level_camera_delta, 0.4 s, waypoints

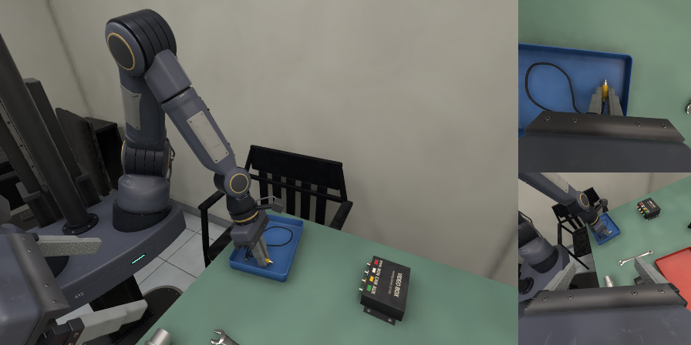R -199 260 216, 42 64 65, 72 20 -66, 110. L -20 519 466, 26 95 -16, -35 -6 -93, 10. Camera 539, -3 50 87, 100 6 0

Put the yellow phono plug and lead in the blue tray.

R500500500 L500498500500500500513
